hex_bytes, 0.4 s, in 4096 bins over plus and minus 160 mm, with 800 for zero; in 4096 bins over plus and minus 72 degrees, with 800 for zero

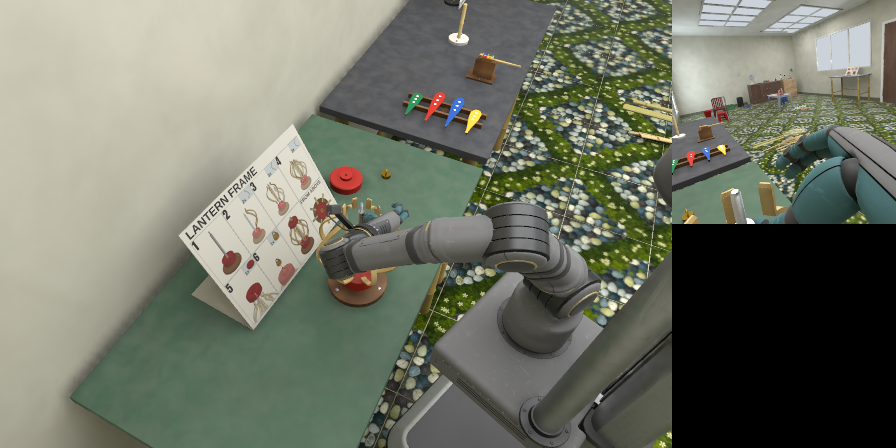R 97 805 706, -6 56 82, 97 -16 17, 46, tips 11 12 104, 20 71 105, 5 71 105. Base. Camera 1066, 0 77 64, 100 0 0

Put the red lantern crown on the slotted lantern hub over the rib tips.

8F082C74C8008008001F98217EA7EF800800800800800800800800800
